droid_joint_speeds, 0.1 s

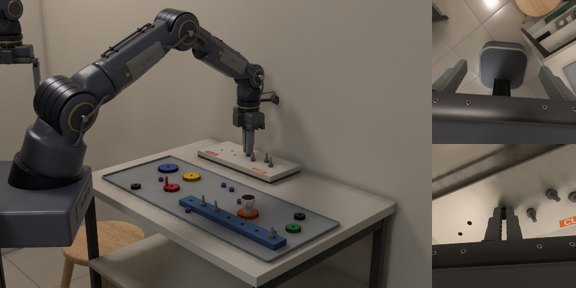R joints 42 51 -12 54 -5 60 19, 444 -636 47, 0 0 -100, -91 -42 0, 6. L joints -34 33 -6 91 -16 67 37, 445 27 242, 0 0 -100, 0 -100 0, 110. Torso joints 538. Base. Camera -1173 -499 615, 95 -2 -32, -3 -100 -1

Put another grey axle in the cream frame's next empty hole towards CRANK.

[0.00, -0.01, 0.00, 0.01, 0.00, -0.01, 0.00, 0.81, 0.00, -0.01, 0.00, 0.01, 0.00, 0.00, 0.00, 0.00, 0.000, 0.000, 0.000, 0.00]
